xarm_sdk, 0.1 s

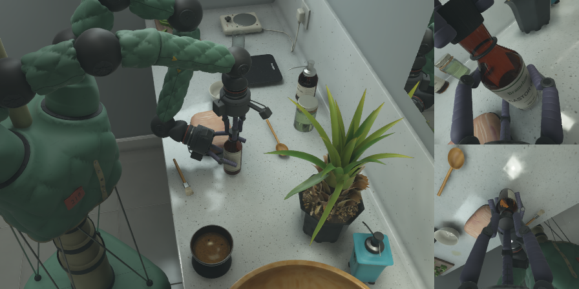R 428 357 168, 0 0 -100, 61 -79 0, 29. L 437 371 64, 91 33 -26, 34 -94 -1, 77. Camera 923 -442 1110, -39 56 -73, 82 57 0
right.set_servo_cartesian([428.5, 356.9, 168.4, 179.9, 0.0, 37.7])
right.set_gripper_position(241)
left.set_servo_cartesian([437.4, 371.3, 63.6, -177.9, -75.0, 17.8])
left.set_gripper_position(638)

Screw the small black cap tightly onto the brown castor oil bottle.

right.set_servo_cartesian([428.6, 356.3, 158.6, 179.9, -0.2, 37.6])
right.set_gripper_position(0)
left.set_servo_cartesian([437.3, 371.5, 63.1, -178.0, -75.0, 17.8])
left.set_gripper_position(560)
